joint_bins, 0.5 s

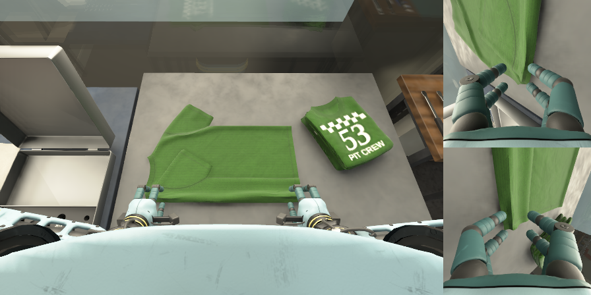R joints 36 71 -117 141 -28 -75 107, 247 -217 52, 61 0 -79, 79 0 61, 32, tips 18 -25 131, 19 24 131, -19 24 131, -19 -24 131. L joints 38 63 -119 141 -26 -83 108, 246 191 52, 62 1 -79, -79 -1 -62, 33, tips 19 25 131, 19 -24 131, -19 -24 131, -19 24 131. Torso joints 780. Base. Head 0 64. Camera 113 0 659, 43 0 -90, 0 -100 0

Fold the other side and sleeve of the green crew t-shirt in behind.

152 131 147 130 203 142 97 75 128 128 128 128 128 128 128 128 128 128 128 128 149 129 149 130 199 142 104 74 128 128 128 128 128 128 128 128 128 128 128 128 128 128 128 128 128 128
